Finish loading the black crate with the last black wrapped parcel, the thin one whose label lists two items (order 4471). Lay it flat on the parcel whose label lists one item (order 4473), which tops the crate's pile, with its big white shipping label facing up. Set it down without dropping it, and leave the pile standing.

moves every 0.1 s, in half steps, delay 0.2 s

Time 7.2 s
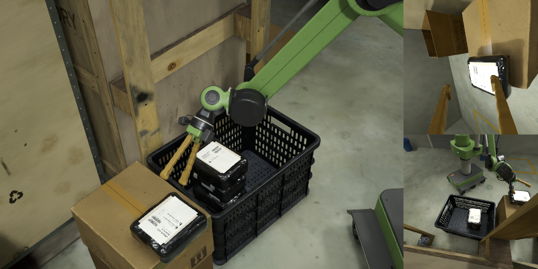C543 R465754471450561439538579548096e589620490

hold
hold
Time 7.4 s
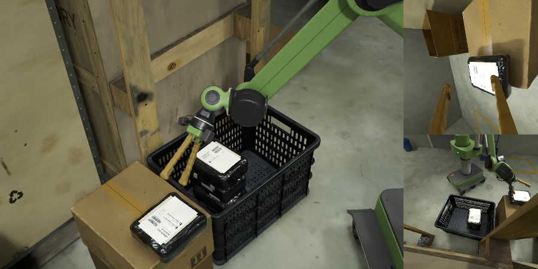C543 R465754471450561438538579548096e589620490

R492506483496498503500
R485514464489498509500
R477526443482496516500
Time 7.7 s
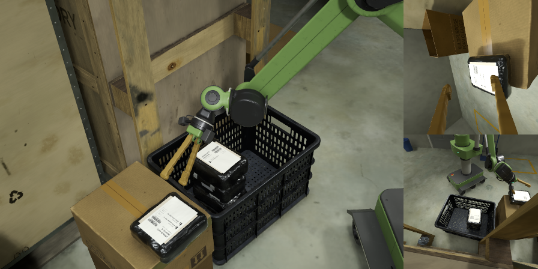C543 R465754471450561438538579548096e589621490

R475530430475494519500
R476534438478494515500
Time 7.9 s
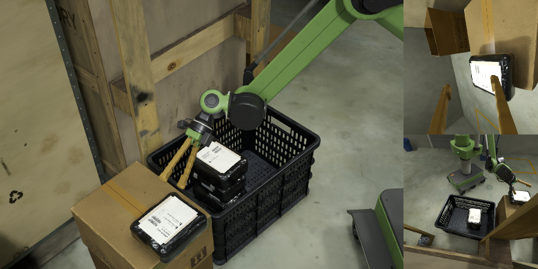C543 R462756467449556435534583544096e585626489

R482534455487496510500
R491532475493498505500
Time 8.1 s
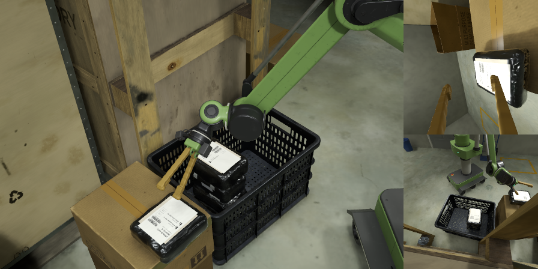C543 R460760459447546429527589537096e580634488

R499530492498498502500
R513518512
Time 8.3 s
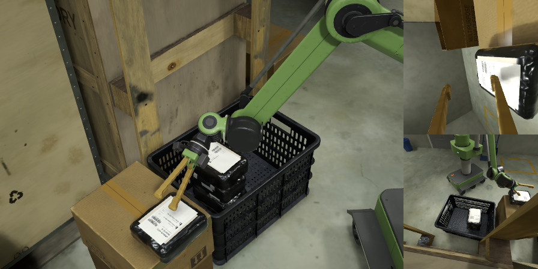C543 R458763455446541426524591533096e578638488

R521516523
R535514537
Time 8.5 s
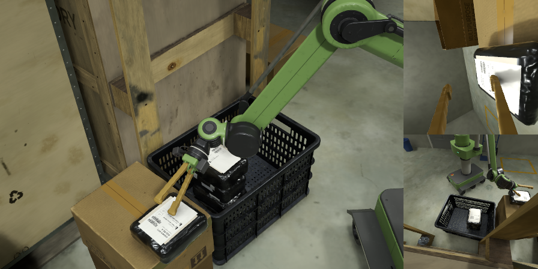C543 R458765455446541426524591533092e578639488

R543514544
R546512548
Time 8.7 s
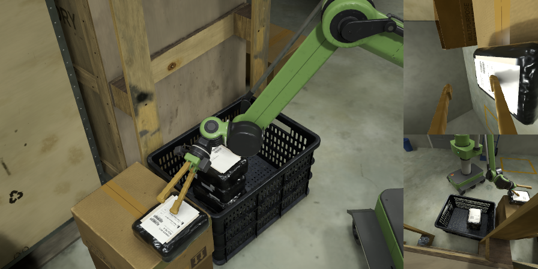C543 R461765458447541426524591533092e579638491

R546512547
R541508542
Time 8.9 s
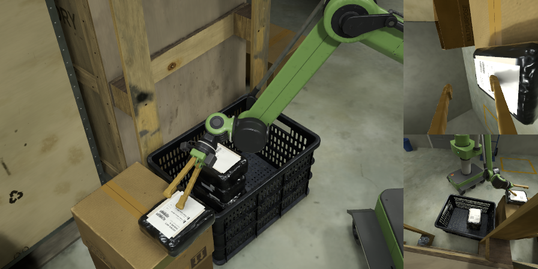C543 R466765464447541426524591534092e580636494

R532502534
R523488527498500502500
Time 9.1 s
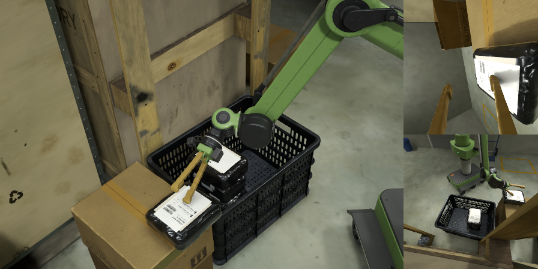C543 R471765469447541426524591534093e582634497

R523476527496500501500
R537474543493500505500
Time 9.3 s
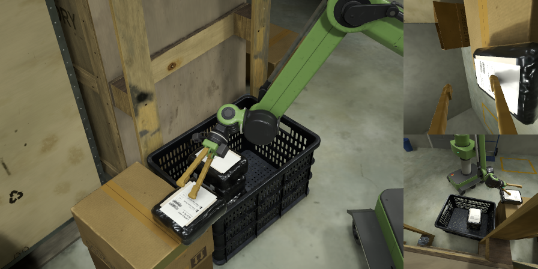C543 R474765472447541426524591533094e583633499

R552482565491498507500
R562494577489498509500
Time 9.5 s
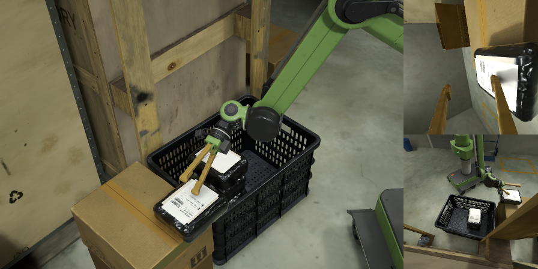C543 R477762475446539425523592532096e585631502

R564504579487498508500
R553528570489498507500
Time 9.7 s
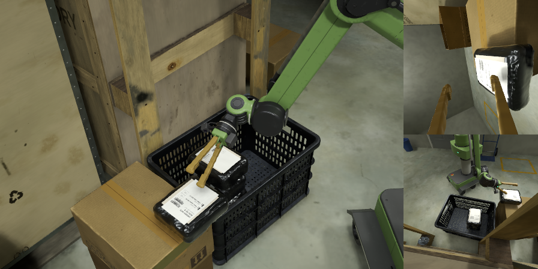C543 R483761483445535424520594529096e587632508

R541556554
R528576534498498502500
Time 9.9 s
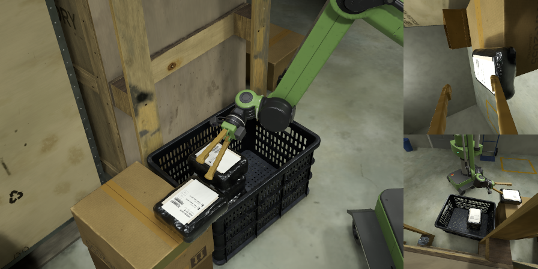C543 R490762491444529422517596524096e588635515

R516578518
R505564507
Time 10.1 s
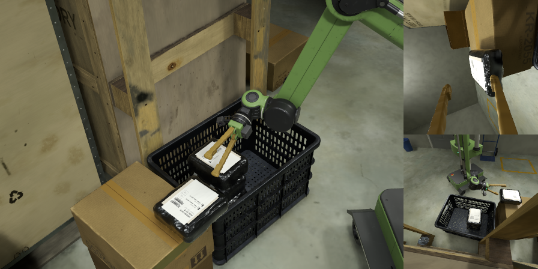C543 R494769496444528422516596523096e587642520

R502542502
R500522500
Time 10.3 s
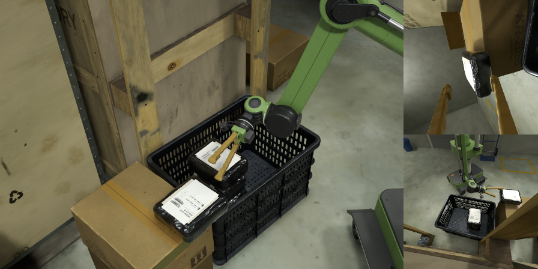C543 R495777498444527421515596522096e584649522

hold
hold
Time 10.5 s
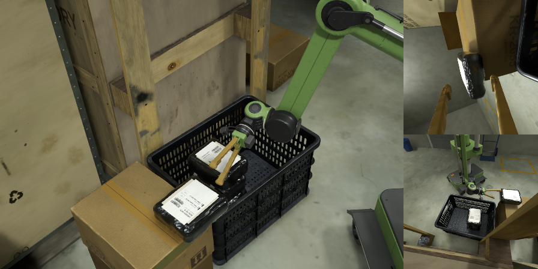C543 R495781498445527421515596522096e584652523

hold
hold
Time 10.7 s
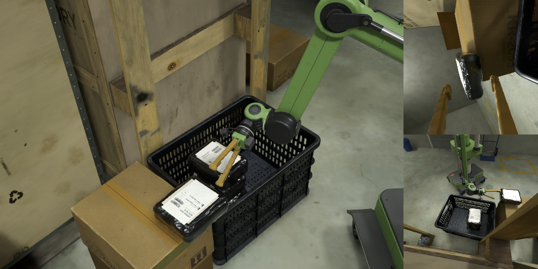C543 R495781498445527421515596522096e584652523

hold
R498498498
hold
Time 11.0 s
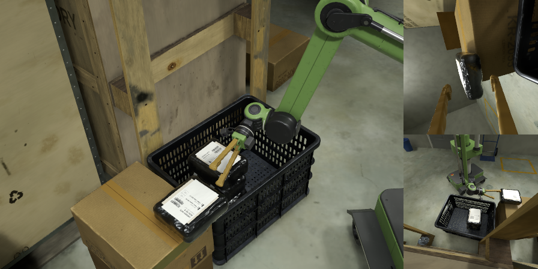C543 R495781498445527421515596522096e584652523

hold
hold
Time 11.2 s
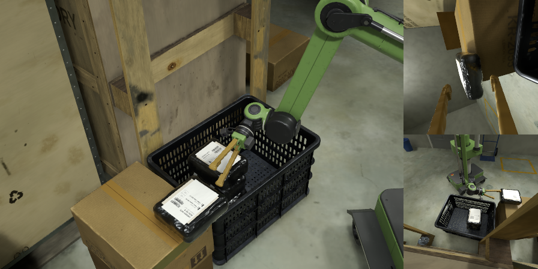C543 R495781498445527421515596522096e584651522

R500476498
R500450498
R500420498
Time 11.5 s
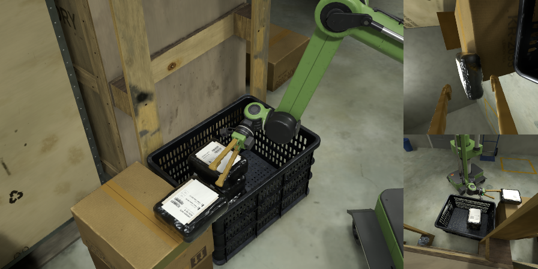C543 R495779498445527421516596522096e584650522

R497406496
R487416480502500498500
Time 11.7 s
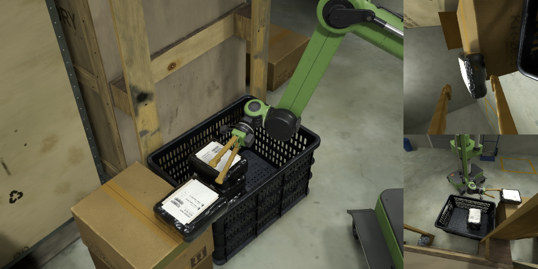C543 R495774498445527421516596523096e587643521

R473448462504500497500
R457476444506502497500
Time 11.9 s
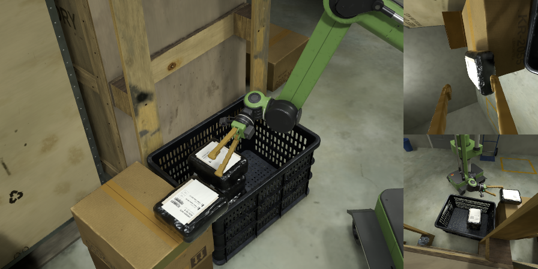C543 R494762497445529421516596523096e590634518

R448496433506502497500
R443506428507502495500
